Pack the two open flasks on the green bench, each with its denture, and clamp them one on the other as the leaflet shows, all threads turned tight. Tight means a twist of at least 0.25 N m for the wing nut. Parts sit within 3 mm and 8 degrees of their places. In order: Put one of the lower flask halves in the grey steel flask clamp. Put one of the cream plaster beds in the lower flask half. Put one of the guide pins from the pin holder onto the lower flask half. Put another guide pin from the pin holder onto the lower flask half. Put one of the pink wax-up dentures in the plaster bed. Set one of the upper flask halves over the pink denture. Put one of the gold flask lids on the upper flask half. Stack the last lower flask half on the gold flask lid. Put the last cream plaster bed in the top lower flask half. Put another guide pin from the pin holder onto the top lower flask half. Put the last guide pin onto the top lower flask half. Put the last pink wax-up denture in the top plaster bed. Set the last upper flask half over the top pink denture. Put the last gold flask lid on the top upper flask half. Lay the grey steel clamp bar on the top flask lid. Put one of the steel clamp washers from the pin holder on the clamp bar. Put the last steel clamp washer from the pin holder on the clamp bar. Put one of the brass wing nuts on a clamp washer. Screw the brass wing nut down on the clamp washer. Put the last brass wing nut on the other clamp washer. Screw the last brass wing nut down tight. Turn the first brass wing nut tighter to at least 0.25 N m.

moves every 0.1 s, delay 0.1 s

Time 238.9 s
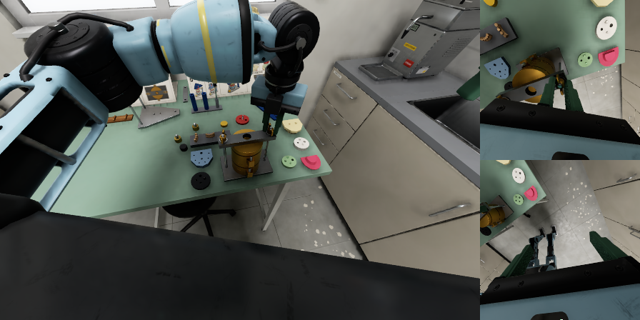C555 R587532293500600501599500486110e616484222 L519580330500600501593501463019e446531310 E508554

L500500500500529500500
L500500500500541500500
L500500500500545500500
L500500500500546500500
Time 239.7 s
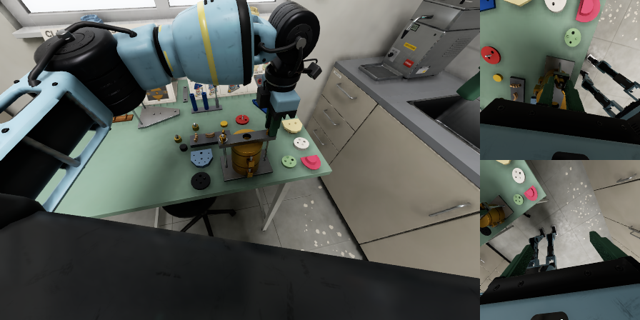C555 R587532293500600501599500486110e616484222 L519580330499600501517501401021e446533310 E508554

hold
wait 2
L499500500500520500500
L499500500500539500500
L499500500500545500500
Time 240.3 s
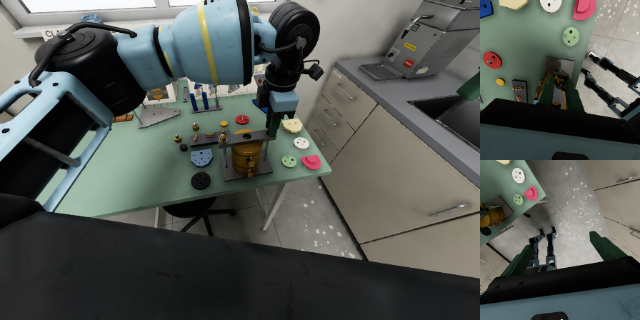C555 R587532293500600501599500486110e616484222 L519580330500600501497501400021e446534310 E508554

L499500500500543500500e499499500
L499500500500528500500
hold
hold
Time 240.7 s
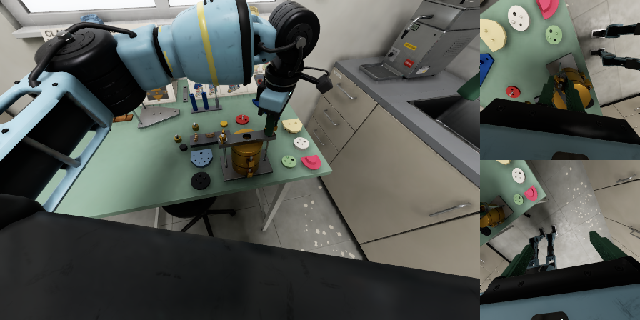C555 R587532293500600501599500486110e616484222 L519580330500600500453500412023e446533310 E508554

hold
hold
L499500501500514500504
L499500501500526500500
L499500501500530500500
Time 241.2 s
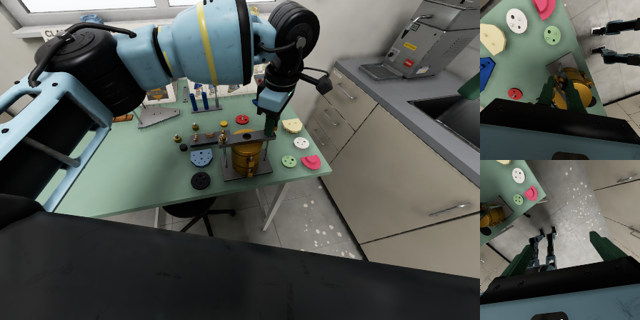C555 R587531293500600501599500486110e616484222 L519580330500600500442500419023e446534310 E508554

L499500501500528500500
L499500501500518500500
hold
L500500501500504500500
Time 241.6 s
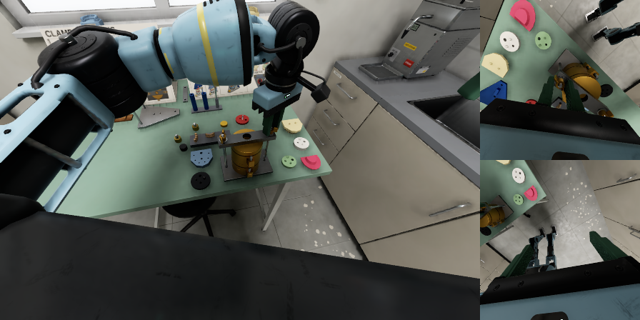C555 R587531293500600501599500486110e616484222 L519580330500600500421500438023e446534311 E508554

hold
hold
L499500501501504500523
hold
hold
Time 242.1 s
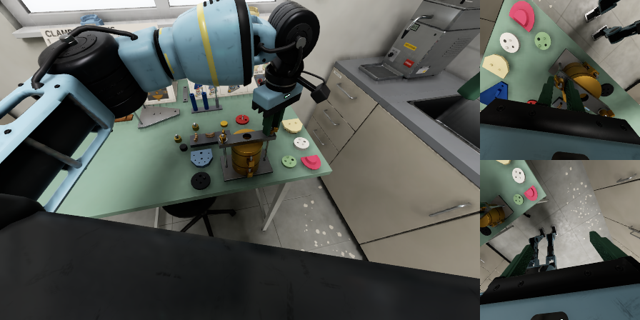C555 R587531293500600501599500486110e616484222 L519580330499600501420500440033e445534311 E508554

hold
hold
hold
L500492500
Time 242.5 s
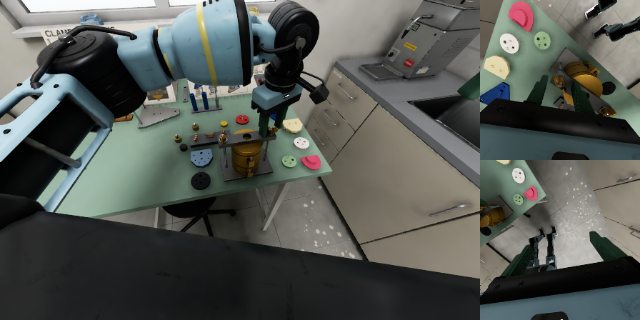C555 R587531293500600501599500486110e616484222 L519580330500600501419500441046e445534310 E508554

L500479500
L495469499500499500540
L485465497500499500540
L472471495499499500540
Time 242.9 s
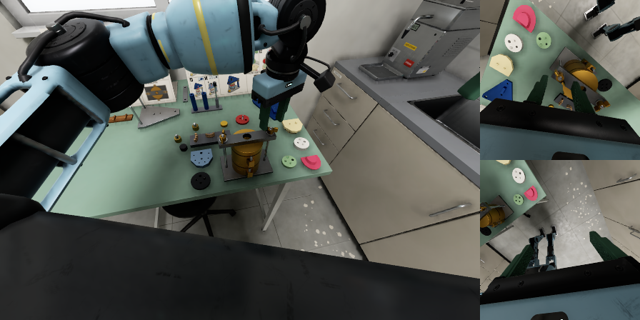C555 R587531293500600501599500486110e616484222 L517570330500600501420500440054e443528310 E508554

L461483493499499500540
L454492491500499500534e453494498
L452495490500498500500e449487493
L457497491e457490492
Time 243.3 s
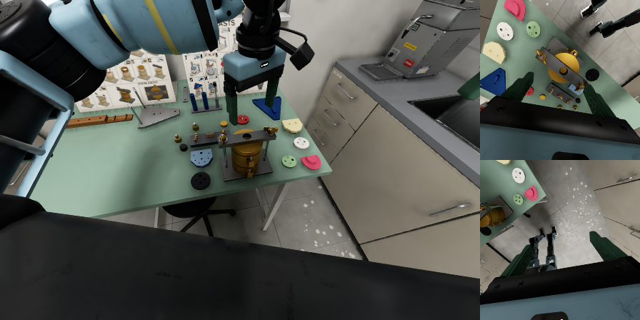C555 R587532293500600501599500486110e616484222 L500563326500600501421501439110e424524308 E508554

L466498493e466498493
L478499496499499500500
L491499498
hold
